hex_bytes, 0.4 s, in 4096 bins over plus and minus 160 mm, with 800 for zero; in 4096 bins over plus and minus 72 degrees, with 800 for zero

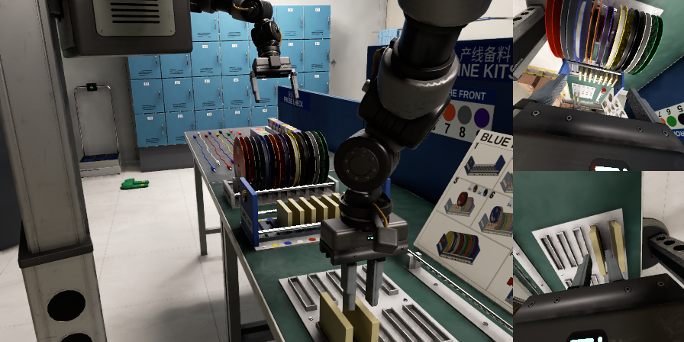R 140 340 500, 0 100 0, -97 0 -25, 25. L 57 120 1205, 12 87 -48, 97 0 25, 110. Base. Camera 413, -1 28 96, 100 3 0

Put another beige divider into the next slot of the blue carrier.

8017FB8A6800800800C57800800800800800800000800800800
